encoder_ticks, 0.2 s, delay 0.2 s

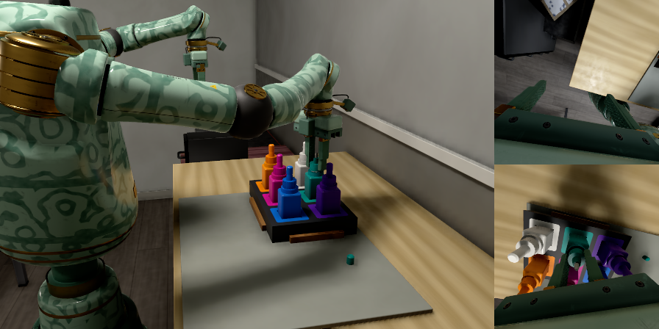R joints 79 -1 -64 52 102 -123 67, 573 -21 132, 1 -1 -100, 38 -93 1, 29. L joints 125 87 -106 112 141 -126 70, 366 458 254, 1 0 -100, 0 -100 0, 110. Torso joints 367. Base. Camera 196 -868 449, 22 92 -33, 97 -24 -2
2943,2038,1323,2641,3212,645,2811,29,3466,3039,842,3320,3648,614,2841,110,367,0,0,2048

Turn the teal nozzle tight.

2960,2046,1281,2638,3238,678,3386,14,3466,3038,842,3320,3648,614,2841,110,367,0,0,2048
